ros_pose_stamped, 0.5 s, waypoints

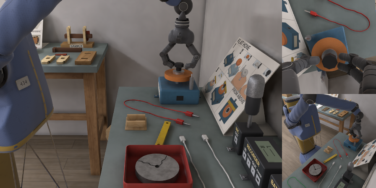R 756 214 143, -1 -1 -100, -98 19 0, 49, tips 0 -36 159, 15 35 160, -15 35 160. Base. Camera 773 -1031 538, -14 91 -39, 99 15 0
pose: {position: {x: 0.7557, y: 0.2136, z: 0.1431}, orientation: {x: 0.638, y: -0.770, z: 0.000, w: 0.004}}
gripper: {position: 0.0489}
thumb: {thumb_x: 0.0000, thumb_y: -0.0363, thumb_z: 0.1587}
index: {index_x: 0.0152, index_y: 0.0352, index_z: 0.1601}
middle: {middle_x: -0.0152, middle_y: 0.0349, middle_z: 0.1603}
base: {forward: 0.0000, left: 0.0000, turn_left: 0.000}

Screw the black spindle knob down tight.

pose: {position: {x: 0.7563, y: 0.2143, z: 0.1432}, orientation: {x: 0.947, y: -0.320, z: 0.000, w: 0.001}}
gripper: {position: 0.0486}
thumb: {thumb_x: 0.0000, thumb_y: -0.0369, thumb_z: 0.1587}
index: {index_x: 0.0152, index_y: 0.0348, index_z: 0.1600}
middle: {middle_x: -0.0152, middle_y: 0.0358, middle_z: 0.1608}
